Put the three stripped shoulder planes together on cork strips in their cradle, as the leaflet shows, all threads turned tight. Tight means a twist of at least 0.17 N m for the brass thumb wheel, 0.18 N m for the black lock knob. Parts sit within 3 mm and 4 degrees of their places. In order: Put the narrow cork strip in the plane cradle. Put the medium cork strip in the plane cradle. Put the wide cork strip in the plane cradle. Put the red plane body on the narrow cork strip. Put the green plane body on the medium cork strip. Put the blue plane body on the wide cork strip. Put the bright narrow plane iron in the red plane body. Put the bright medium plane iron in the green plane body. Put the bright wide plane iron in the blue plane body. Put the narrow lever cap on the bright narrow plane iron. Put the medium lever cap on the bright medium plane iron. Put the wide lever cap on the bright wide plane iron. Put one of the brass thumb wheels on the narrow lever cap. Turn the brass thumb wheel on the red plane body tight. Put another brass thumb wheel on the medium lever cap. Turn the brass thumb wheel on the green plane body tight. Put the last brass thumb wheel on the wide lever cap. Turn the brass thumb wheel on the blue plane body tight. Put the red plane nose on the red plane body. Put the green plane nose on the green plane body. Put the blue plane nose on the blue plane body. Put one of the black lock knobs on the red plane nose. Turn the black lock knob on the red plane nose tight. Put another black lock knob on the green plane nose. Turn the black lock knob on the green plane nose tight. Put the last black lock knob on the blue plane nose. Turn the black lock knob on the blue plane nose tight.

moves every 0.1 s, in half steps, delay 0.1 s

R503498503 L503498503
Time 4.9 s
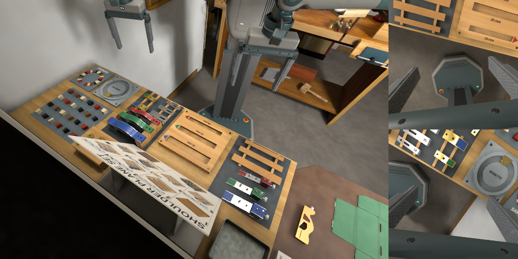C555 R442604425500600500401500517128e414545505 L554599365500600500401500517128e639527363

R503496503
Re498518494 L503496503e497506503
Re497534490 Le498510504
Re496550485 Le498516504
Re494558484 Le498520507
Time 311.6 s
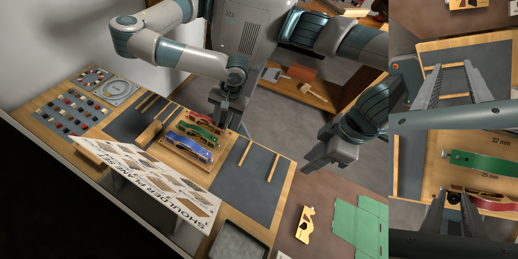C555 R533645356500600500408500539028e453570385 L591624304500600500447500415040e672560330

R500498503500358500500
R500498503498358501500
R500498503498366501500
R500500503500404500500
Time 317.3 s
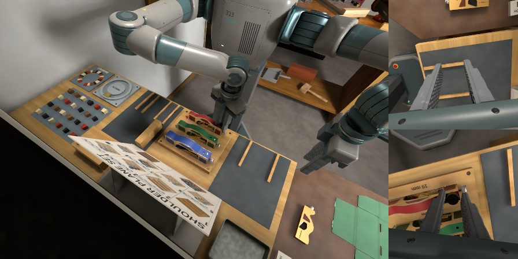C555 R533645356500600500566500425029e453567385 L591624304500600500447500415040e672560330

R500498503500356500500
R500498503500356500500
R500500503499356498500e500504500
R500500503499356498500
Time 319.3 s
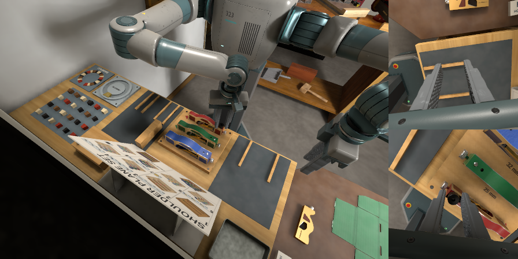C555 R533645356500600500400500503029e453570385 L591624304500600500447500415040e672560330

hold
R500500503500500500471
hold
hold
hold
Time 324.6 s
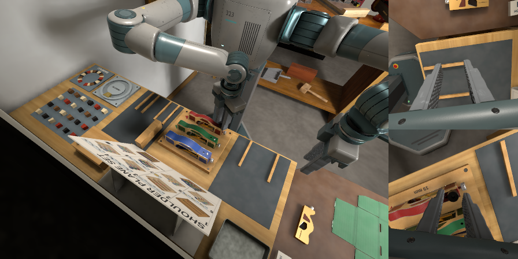C555 R532642356500600500547500412034e453566385 L591624304500600500447500415040e672560330

R401464507500446500500e427482553
R380476507500436500500e416490565
R370484507500430500500
R369490506500428500500
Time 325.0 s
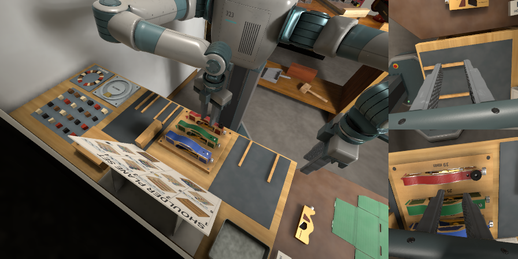C555 R515636356500600500572500430034e441562393 L590624304500600500447500415040e672560330

R370494507498426501500
R367498507498426501500
R367500507498426501500
R366502505501428502500
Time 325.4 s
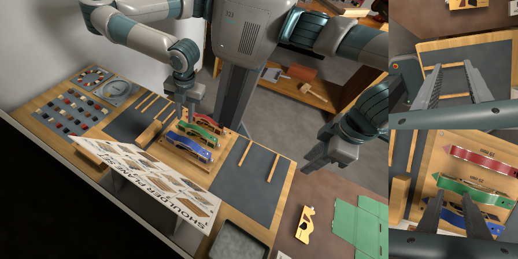C555 R493635356501600500595499467034e427564407 L591624304500600500447500415040e672560330

R366502505501428502500
R368504504500426503500
R366504503498426501500e457508570
R368504499498426501500
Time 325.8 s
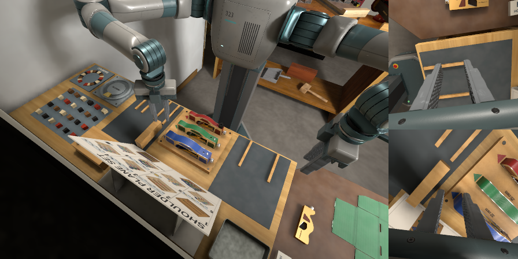C555 R470636356500600500599500510034e416567420 L591624304500600500447500415040e672560330

R368504496500426500500
R369504493500426500500
R369504487498426501500
R370504482498426501500
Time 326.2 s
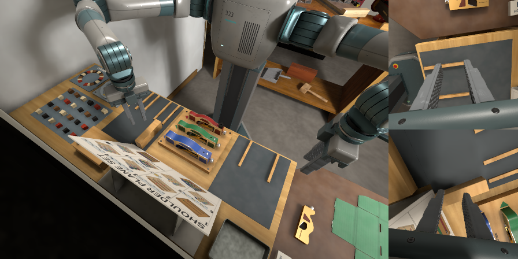C555 R447637355501600500586499552034e410568431 L591624304500600500447500415040e672560330

R373506473498426501500
R376508461498426501500
R382510447498428501500
R393512438500434503500
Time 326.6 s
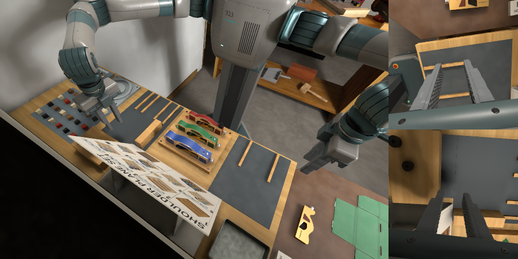C555 R425638349501600500556499583034e409570434 L590624304500600500447500415040e672560330

R407514439500442503500
R427516447498454504500
R445518460497464503500
R464518473497476503500
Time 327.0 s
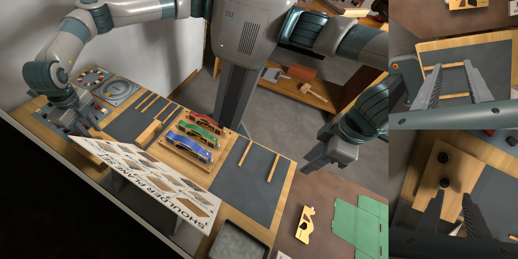C555 R410641339501600501526499597034e413572425 L590624304500600500447500415040e672560330

R479516484498484501500
R491512492
hold
hold
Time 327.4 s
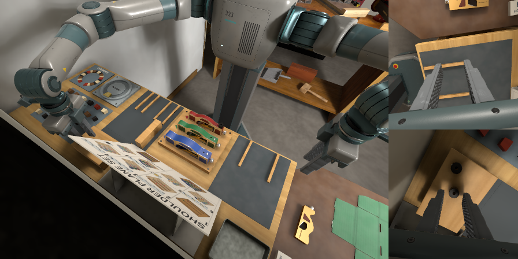C555 R406644335501600500517500599034e416574421 L590624304500600500447500415040e672560330

hold
hold
R498506504
R497514505
R495524507
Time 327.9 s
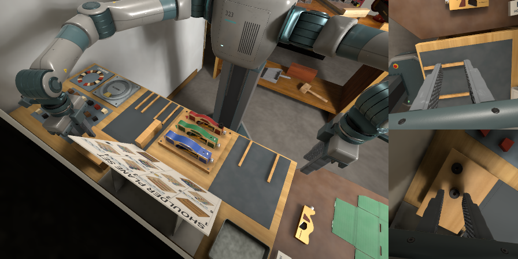C555 R406645335500600500517500599034e416574421 L591624304500600500447500415040e672560330

R497528505
R498524504
R500518503
hold
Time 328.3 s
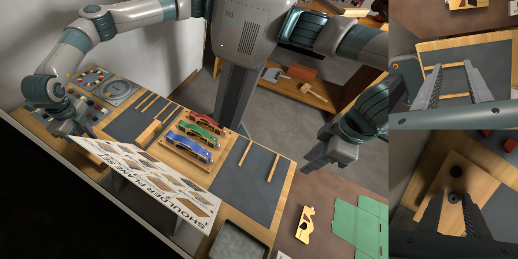C555 R405649336500600500517500599034e416577421 L590624304500600500447500415040e672560330

hold
hold
hold
R501500504500500500466
hold
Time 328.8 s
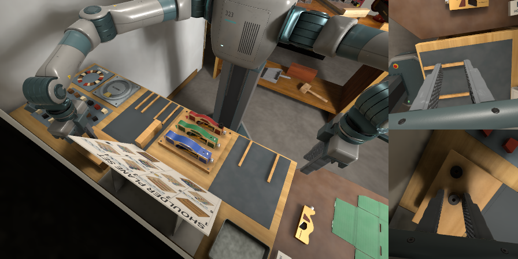C555 R405650336500600500517500599034e416577421 L590624304500600500447500415040e672560330

hold
hold
R504492505
R509482508
R523470518
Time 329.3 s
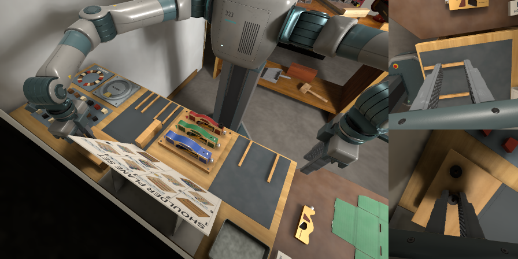C555 R406650336500600500517500599019e416577421 L590624304500600500447500415040e672560330

R541464533
R564466551e475478545 Le495500497
R584470565
R602476568502490499500
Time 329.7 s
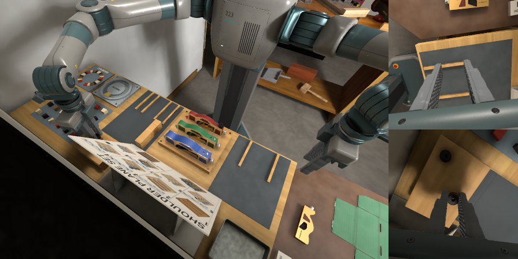C555 R413645342499600500517501599019e412574426 L590624304500600500447500415040e672560330

R615480562502476499500
R624482548502460499500
R628486531502444499500
R633486516500430497500
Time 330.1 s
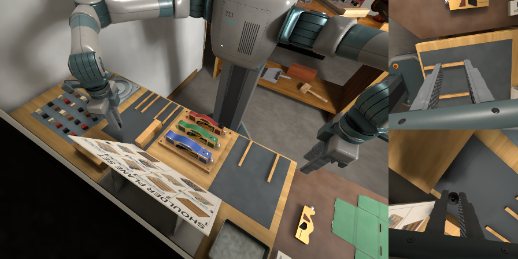C555 R432641352499600499502501600019e409572434 L590624304500600500447500415040e672560330

R634488504502418499500
R635490496502410499500
R634490492502406499500e539492428
R635490486502402499500e545492423
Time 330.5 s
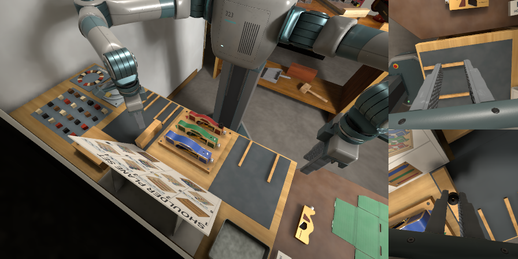C555 R455640352499600500454500589019e412571428 L590624304500600500447500415040e672560330

R632490483500400497500e549490422
R631492479499398498500e557498418
R630492477499398498500
R630492477500396500500
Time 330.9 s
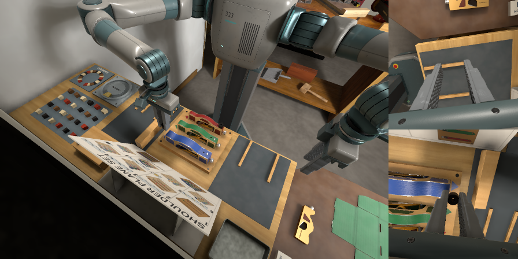C555 R478639349500600500412500548019e420569414 L591624304500600500447500415040e672561330

R631492476500396500500
R631494476500396500500
R631498476499396498500
R623498478499400498500
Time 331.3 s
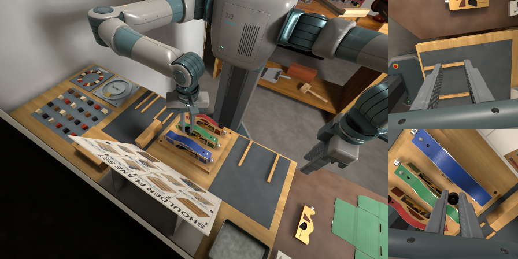C555 R501638345499600500401500487019e433570400 L591624304500600500447500415040e672561330

R610500481499410498500
R591502484499424498500
R571506488499440498500
R550508492499458498500
